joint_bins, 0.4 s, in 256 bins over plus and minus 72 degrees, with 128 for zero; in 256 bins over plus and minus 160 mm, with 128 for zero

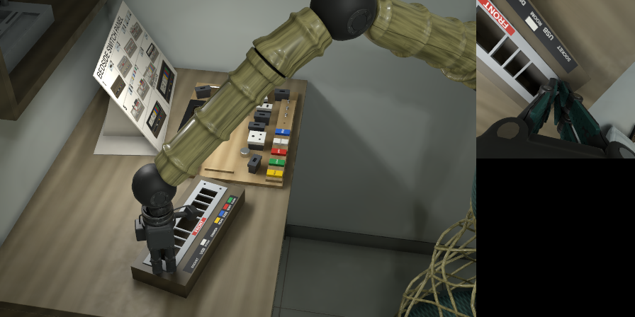R joints 123 -4 -1 77 5 -46 12, 897 -185 846, 0 1 -100, 22 98 1, 8. Torso joints 584. Base. Camera 1052 649 1868, -28 -70 -65, -93 36 0

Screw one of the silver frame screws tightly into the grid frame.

127 117 112 130 155 126 193 0 128 128 128 128
